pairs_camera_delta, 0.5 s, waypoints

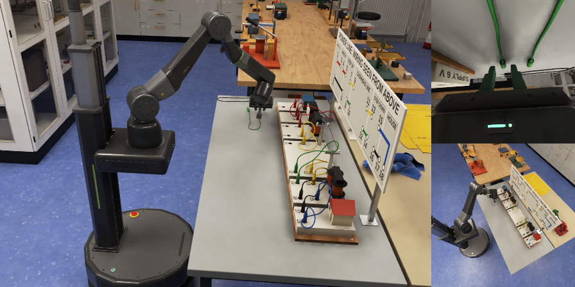R 222 -178 2036, 5 23 97, -100 -6 7, 30. Base. Camera 854, 2 -87 -49

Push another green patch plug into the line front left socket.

position x=-1 y=+10 z=+5 grip=-30 | base forward=+0 left=+0 turn_left=+0.0
